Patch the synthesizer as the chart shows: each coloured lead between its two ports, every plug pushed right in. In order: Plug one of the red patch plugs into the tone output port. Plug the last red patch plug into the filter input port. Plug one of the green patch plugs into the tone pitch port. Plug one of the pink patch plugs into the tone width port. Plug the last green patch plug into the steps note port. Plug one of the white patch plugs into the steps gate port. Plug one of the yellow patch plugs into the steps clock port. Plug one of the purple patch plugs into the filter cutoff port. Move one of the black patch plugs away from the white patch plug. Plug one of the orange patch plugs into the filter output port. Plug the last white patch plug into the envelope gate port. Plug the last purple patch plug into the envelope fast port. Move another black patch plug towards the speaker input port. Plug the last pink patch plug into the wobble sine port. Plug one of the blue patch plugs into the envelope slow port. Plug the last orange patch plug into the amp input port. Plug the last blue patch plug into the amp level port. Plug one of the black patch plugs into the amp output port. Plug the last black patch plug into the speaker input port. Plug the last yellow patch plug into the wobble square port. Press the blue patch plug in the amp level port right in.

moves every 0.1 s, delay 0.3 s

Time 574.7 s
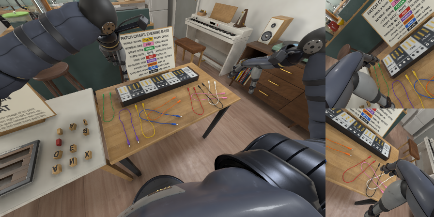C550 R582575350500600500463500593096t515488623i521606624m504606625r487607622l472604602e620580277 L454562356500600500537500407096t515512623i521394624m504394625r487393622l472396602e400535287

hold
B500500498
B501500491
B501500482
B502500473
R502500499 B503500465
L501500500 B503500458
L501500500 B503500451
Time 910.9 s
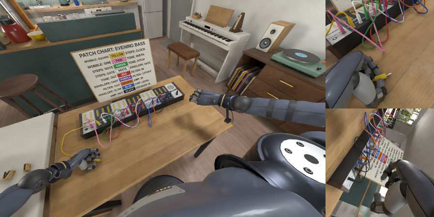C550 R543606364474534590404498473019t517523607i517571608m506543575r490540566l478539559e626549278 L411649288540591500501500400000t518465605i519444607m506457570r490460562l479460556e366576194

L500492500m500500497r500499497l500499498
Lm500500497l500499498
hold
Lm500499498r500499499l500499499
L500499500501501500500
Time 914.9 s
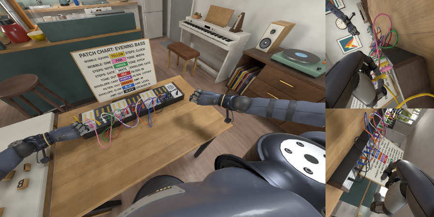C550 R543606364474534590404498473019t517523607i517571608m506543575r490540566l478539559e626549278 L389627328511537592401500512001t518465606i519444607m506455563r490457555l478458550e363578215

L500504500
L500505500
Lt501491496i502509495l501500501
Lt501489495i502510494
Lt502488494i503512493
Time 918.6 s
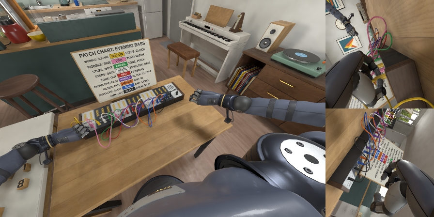C550 R542606364474534591404498473019t517523607i517571608m506543575r490540566l478539559e625549278 L388631328512537592401500513000t517464606i519444608m506455563r490457555l478458551e364581217

L495509501
L496509500
L497509499
L498510499
L497511499
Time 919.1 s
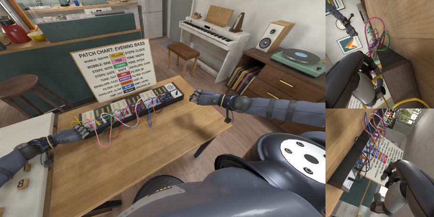C550 R542606364474534591404498473019t517523607i517571608m506543575r490540566l478539559e625549278 L387633328512537592401501513000t516463606i518443608m506455563r490457555l478458551e364582217

hold
hold
hold
L498505499t502491496i502510495
L500500500t501500500i500501500
L500500500t500501500i500499500
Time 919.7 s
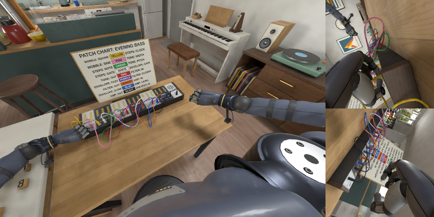C550 R542606364474534591404498473019t517523607i517571608m506543575r490540566l478539559e625549278 L388633328512536592401501513000t515463606i518443608m506455563r490457555l478458551e364582217

L500500500t500503501i500497500
L499499498t500503500i500497499
L499498494t500506499i499492499m500501503r500501502l500501501
L499496487t501505499i499494499m500501506r500502506l501503503
L499493480t501503500m500500506r500501504l500501504
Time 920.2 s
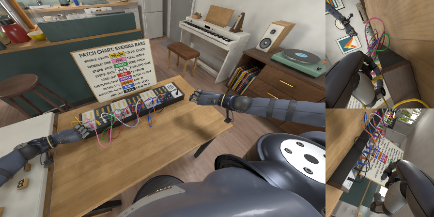C550 R543606364474534591404498473019t517523607i517571608m506543575r490540566l478539559e626549278 L388633328512537592401500512004t515466607i518441609m506455563r490457555l478458551e364581216

L502485474t502500501m500500506r500503504l501501503
L507477471m500501505r500501505l500499504
L511469470m500501504l501501504
L514463471500501500500r500499503l501501504
L514462472r500500502
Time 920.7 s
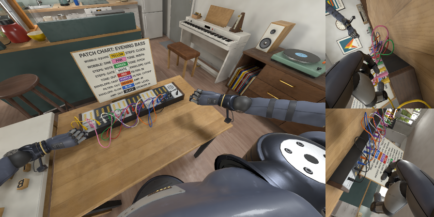C550 R543606364474534590404498473019t517523607i517571608m506543575r490540566l478539559e626549278 L389628317511537592401500512011t517471606i517434608m506456571r490460561l478460555e362573205

L512464474m500500501l500500501
L508472480i500501500
L505482487
L503491495
L501498499
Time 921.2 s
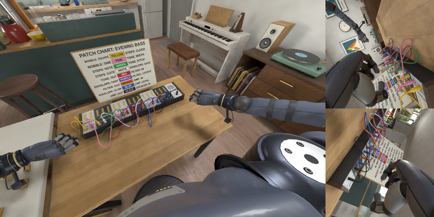C550 R543606364474534591404498473019t517523607i517571608m506543575r490540566l478539559e625549278 L395608302512538592401500512010t517471607i517434608m506457574r490460566l479461559e362553191

hold
hold
R497499501499503505500t499496500i499504500
R493498503498505510500t499494500i499506500
R487497505497507513500t499495500e498516506 Le500500501
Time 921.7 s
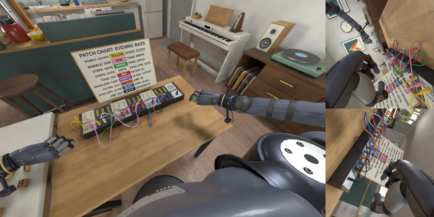C550 R543606364474534590404498473019t517523607i517571608m506543575r490540566l478539559e626549278 L397605300512537592401500513010t518471607i517435608m507457574r490460566l479461559e363550189

R483498506496509514500i500502500
R479498507496510515500
R477499509495511512500
R475500511494512509500
R474502511494512508500e478492544
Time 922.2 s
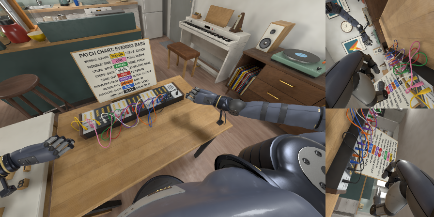C550 R536605366478534592404476486028t516517607i516576608m506543575r490540566l478539559e624555284 L396605300512537592401500513010t518471607i517435608m507457574r490460566l479461559e363551189

R472503513492513506500e476498544 Le500500500
R467504514489514503500
R463506515486514500500
R463506516483513496500
R465507516480511491500 L499500500
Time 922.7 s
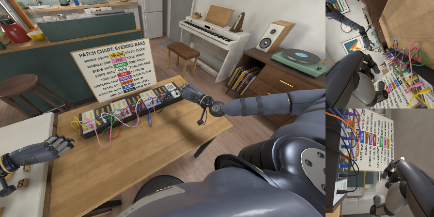C550 R522606373494543590409461512028t516517607i516576608m506543575r490540566l478539559e611552308 L396605300512537592401500513010t518471607i517435608m507457574r490460566l479461559e363550189

R470509515477508489500
R476512513475506489500e459481526
R484515510478504491500e467486518
R492519508485502495500e479494511
R498521508491501498500e490508506
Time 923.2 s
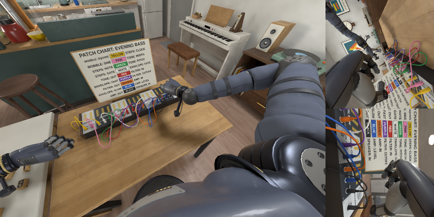C550 R505612381519571568410484541028t516517607i516576608m506543575r490540566l478539559e587543330 L396605300512537592401500513010t518471607i517435608m507457574r490460566l479461559e363550189

R502522507e497515503
R504521506e500515501
R503518505
R502514504
R501509503
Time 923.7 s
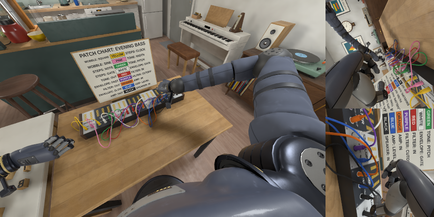C550 R502624385526582551411500546028t516517607i516576608m506543575r490540566l478539559e581547333 L396605300512537592401500513010t518471607i517435608m507457574r490460566l479461559e363551189

R501505501t501508500i501492500
R500502500i500497500
R499501501t501507498i501494498m500500498r500501498l501500499
Rt500502500i500495500m500501500r500501500l501500500
R499500500t501505500
